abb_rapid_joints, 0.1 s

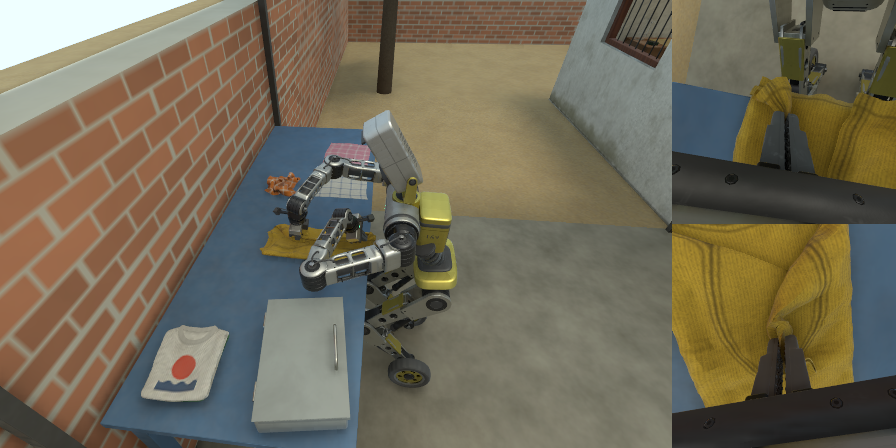R joints 98 0 -95 75 -91 98 71, 464 22 39, 11 -23 -97, 3 -97 24, 5. L joints 85 29 -88 133 105 -64 -83, 187 -17 29, -39 -40 -83, -3 91 -42, 2. Torso joints 239. Base. Camera 127 1055 1013, 13 -75 -65, -99 -15 -1
T_ROB_R: MoveAbsJ [97.8,-0.1,-95.0,75.2,-91.2,98.4,71.4], vmax, fine, tool0;
T_ROB_R: g_MoveTo 5.3;
T_ROB_L: MoveAbsJ [84.6,29.0,-87.5,133.3,104.7,-64.3,-83.0], vmax, fine, tool0;
T_ROB_L: g_MoveTo 2.3;
Set_torso [239.3];
Set_base [0.0,0.0,0.0];

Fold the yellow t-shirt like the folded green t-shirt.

T_ROB_R: MoveAbsJ [97.6,-0.1,-95.1,75.2,-91.4,98.2,71.5], vmax, fine, tool0;
T_ROB_R: g_MoveTo 6.4;
T_ROB_L: MoveAbsJ [84.4,29.0,-87.7,133.3,104.4,-64.3,-83.0], vmax, fine, tool0;
T_ROB_L: g_MoveTo 1.1;
Set_base [-0.1,0.0,0.0];
